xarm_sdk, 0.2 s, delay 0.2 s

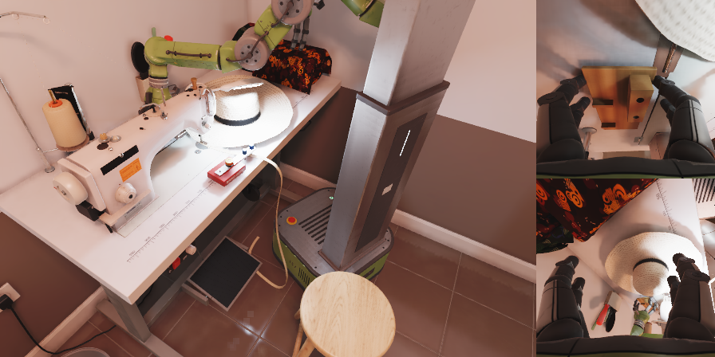R 371 32 1008, 27 21 -94, -96 18 -23, 126, tips 18 -74 147, 18 74 147, -18 74 147, -18 -74 147. L 393 559 783, -13 24 -96, -93 -37 4, 91, tips 19 45 151, 18 -62 147, -18 -64 147, -18 64 147. Base. Camera -583 837 1455, 58 -45 -68, -59 -81 3
right.set_servo_cartesian([371.4, 32.4, 1007.9, -166.2, 14.6, -97.3])
right.set_gripper_position(850)
right.move_thumb(18.4, -73.9, 146.7)
right.move_index(18.4, 73.7, 146.7)
right.move_middle(-18.4, 73.7, 146.7)
right.move_ring(-18.4, -73.7, 146.7)
left.set_servo_cartesian([392.5, 559.0, 783.0, 177.7, 15.7, -68.9])
left.set_gripper_position(614)
left.move_thumb(18.7, 45.2, 150.6)
left.move_index(18.4, -61.8, 147.0)
left.move_middle(-18.4, -63.8, 146.8)
left.move_ring(-18.4, 63.9, 146.5)
base.move(0.0, 0.0, 0.0)

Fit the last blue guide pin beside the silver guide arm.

right.set_servo_cartesian([371.4, 32.4, 1007.9, -166.2, 14.5, -97.3])
right.move_ring(-18.4, -73.6, 146.7)
left.set_servo_cartesian([392.1, 559.2, 782.8, 177.7, 15.6, -68.9])
left.set_gripper_position(653)
left.move_thumb(18.7, 48.6, 150.6)
left.move_index(18.4, -65.5, 147.1)
left.move_middle(-18.4, -66.9, 146.8)
left.move_ring(-18.4, 67.1, 146.5)
base.move(0.1, 0.0, 0.0)
